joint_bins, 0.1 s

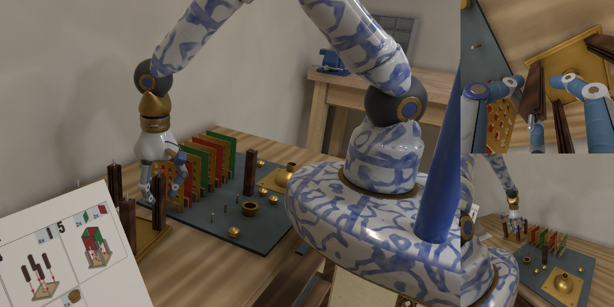R joints -39 38 -13 104 9 40 -20, 464 216 109, 0 -4 -100, 74 67 -3, 39, tips 0 -28 147, 24 14 146, -24 14 146. Torso joints 579. Base. Camera -58 820 542, 46 -80 -39, -85 -52 6

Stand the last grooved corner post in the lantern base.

127 120 127 126 125 138 129 71 128 128 128 128 128 128 128 128 128 128 128 128 128
